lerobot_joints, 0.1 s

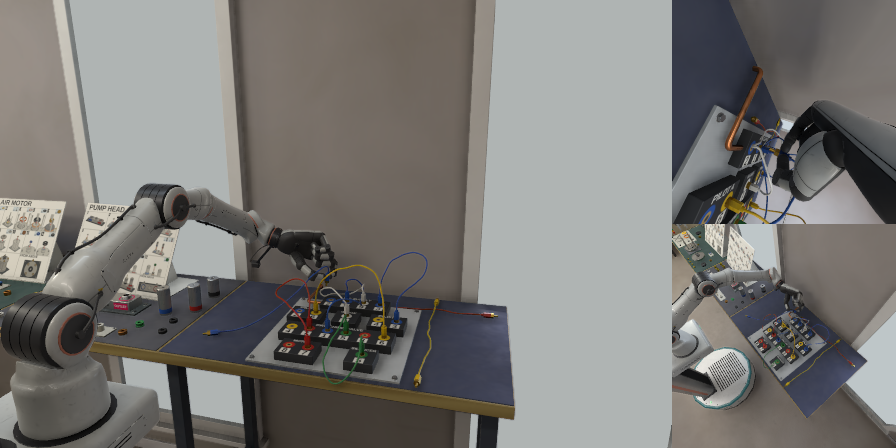R joints 3 58 58 131 -85 -118, 756 -292 947, -50 -74 -45, 84 -54 -4, 0, tips 24 52 155, 26 78 157, 9 64 90, -14 61 80, -31 59 73. Torso joints 500. Base. Camera -541 -717 1477, 92 28 -26, 29 -96 -2
{"j1.pos": 3.1, "j2.pos": 58.5, "j3.pos": 58.2, "j4.pos": 131.3, "j5.pos": -85.2, "j6.pos": -118.0, "grip.pos": 0, "thumb_x.pos": 24.5, "thumb_y.pos": 51.5, "thumb_z.pos": 154.6, "index_x.pos": 26.2, "index_y.pos": 77.7, "index_z.pos": 157.0, "middle_x.pos": 9.3, "middle_y.pos": 63.7, "middle_z.pos": 89.6, "ring_x.pos": -14.0, "ring_y.pos": 60.7, "ring_z.pos": 80.0, "little_x.pos": -31.2, "little_y.pos": 59.0, "little_z.pos": 72.7, "t1.pos": 500.0, "forward.pos": 0.0, "left.pos": 0.0, "turn_left.pos": 0.0}

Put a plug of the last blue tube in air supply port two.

{"j1.pos": 3.9, "j2.pos": 59.7, "j3.pos": 60.1, "j4.pos": 127.6, "j5.pos": -84.9, "j6.pos": -118.4, "grip.pos": 0, "thumb_x.pos": 27.5, "thumb_y.pos": 67.6, "thumb_z.pos": 146.5, "index_x.pos": 29.1, "index_y.pos": 62.4, "index_z.pos": 147.9, "middle_x.pos": 9.2, "middle_y.pos": 63.8, "middle_z.pos": 90.1, "ring_x.pos": -14.1, "ring_y.pos": 61.0, "ring_z.pos": 79.6, "little_x.pos": -30.5, "little_y.pos": 59.0, "little_z.pos": 73.0, "t1.pos": 500.0, "forward.pos": -0.1, "left.pos": 0.0, "turn_left.pos": 0.0}
